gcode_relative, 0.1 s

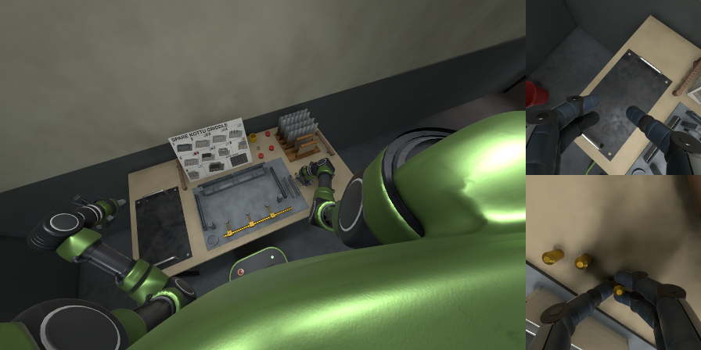R 445 -449 16, 0 0 -100, -71 -71 0, 0, tips 0 -7 144, 12 10 146, -12 7 145. L 481 413 356, 32 30 -90, 57 -82 -7, 30, tips 0 24 146, 12 -23 147, -12 -23 147. Base. Camera 93 -25 1003, 44 -19 -88, -39 -92 0

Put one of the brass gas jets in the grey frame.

T2 G91 G1 X0.0 Y0.0 Z0.0 A0.0 B0.0 C0.0 S30.0
